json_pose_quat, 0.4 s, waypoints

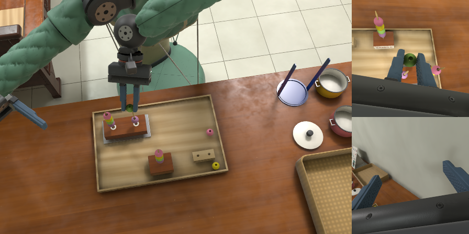R 562 -607 488, 93 37 -7, 38 -92 14, 110. L 475 -360 215, 54 -46 -71, -64 -77 0, 22. Camera 886 -469 1048, -34 22 -91, 56 83 -1
{"right": {"position": [0.562, -0.607, 0.488], "rotation": [0.081, -0.707, -0.189, -0.677], "gripper": 0.110}, "left": {"position": [0.475, -0.360, 0.215], "rotation": [0.131, 0.868, -0.316, 0.359], "gripper": 0.022}}

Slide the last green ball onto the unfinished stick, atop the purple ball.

{"right": {"position": [0.561, -0.607, 0.489]}, "left": {"position": [0.460, -0.352, 0.196], "rotation": [0.131, 0.868, -0.316, 0.360], "gripper": 0.020}}
